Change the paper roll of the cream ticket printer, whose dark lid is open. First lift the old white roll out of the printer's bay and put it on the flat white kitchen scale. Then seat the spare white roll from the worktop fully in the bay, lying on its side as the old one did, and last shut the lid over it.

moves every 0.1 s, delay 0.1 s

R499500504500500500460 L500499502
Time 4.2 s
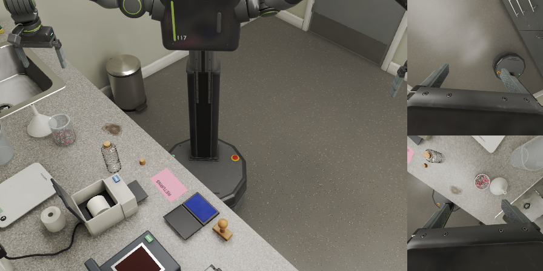C548 R372683484500600500400500505110e354636555 L651683448500600500400500505110e612614509

R499505498497503500460e493518496
R499514488493507500460e490535491
R501523476489510500466e489554482
R504527465485512500500
R509528456484511499500
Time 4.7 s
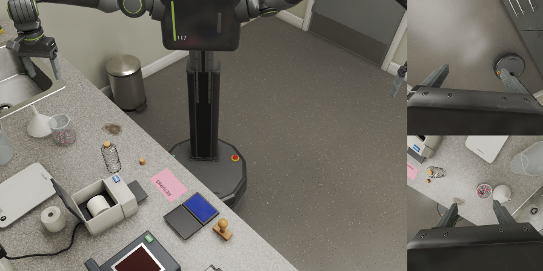C548 R372688478500600491401501514075e350650551 L651683448500600500400500505110e612615509

R514527453484509498500 L499500501
R518525452485508498500
R520524453487507499500
R522524454489506499500
R524523456490506499500
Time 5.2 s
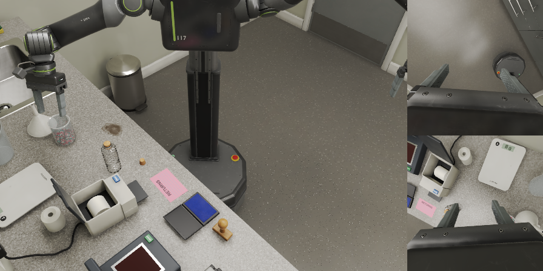C548 R381705448498592462406511531069e356689530 L651683447500600500400500505110e612614509

R526524459492506499500
R528525461494506500500
R530525464496507500500
R531525467499509500500
R531525471501510501500
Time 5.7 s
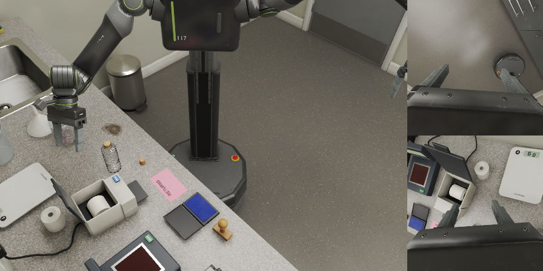C548 R397719425494588452411517542069e382715509 L651683447500600500400500505110e613614509

R531524474502511502500
R529524477503513503500
R526524480505516504500
R522521483505518505500
R517517486504518506500
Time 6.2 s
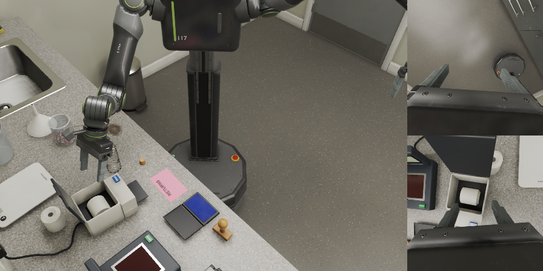C548 R414733411478590462424509564069e415724494 L651683447500600500400500505110e613614509

R511512491502515507500
R507508495501511506500
R503504498500507503500 L498498503
R500500500500503501500
hold
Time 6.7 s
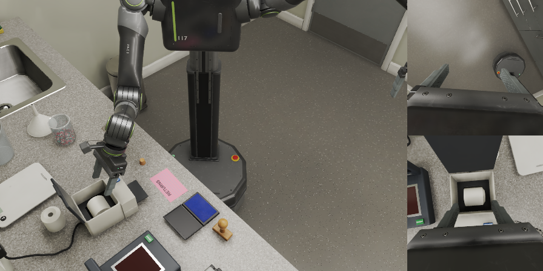C548 R419738407463588472440500580069e431722488 L651683447500600500400500505110e613614510

hold
hold
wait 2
R498499503
hold
R498500502
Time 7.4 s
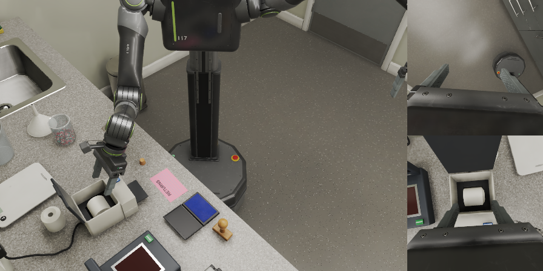C548 R419738407462588472440500580069e431722488 L651683447500600500400500505110e613614509

hold
hold
R496510495
R492522489
R490529489
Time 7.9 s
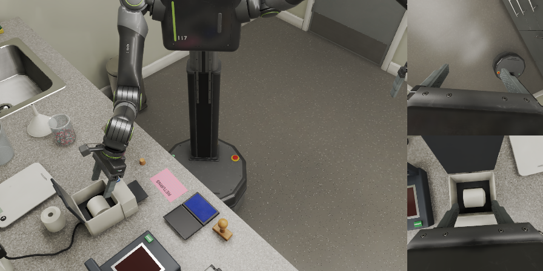C548 R418740406462588472440500580069e431722488 L651683447500600500400500505110e613614509

R491531491
R493529495
R494525497
R496518499
R498512501499500500481
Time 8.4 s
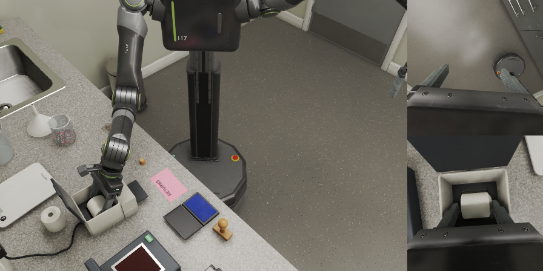C548 R414757401462588472440500580069e429722489 L651683447500600500400500505110e613614509

R499506502
R499502501
hold
hold
hold
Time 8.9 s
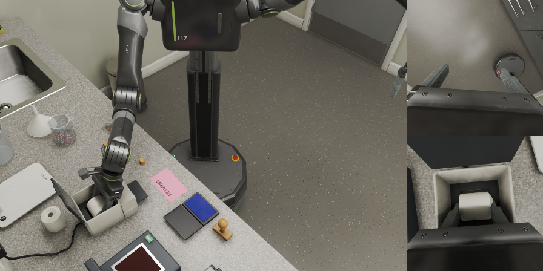C548 R414760401462588471440500580058e429723489 L651683447500600500400500505110e613614509

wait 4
R500499502
hold
hold
R500490502
R500479502
R500468501
R497461503499500500500
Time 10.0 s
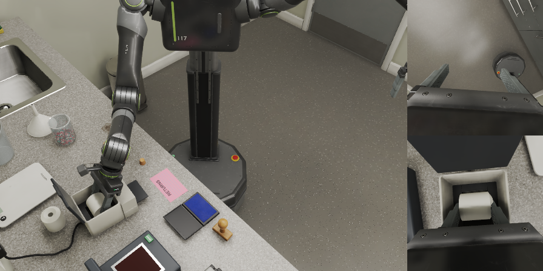C548 R414754401463588471440500580058e429723489 L651683447500600500400500505110e613614509

R491454509492503499500
R484453518485506498500
R474466531484505499500
R465482540488503501500
R461497544493500503500
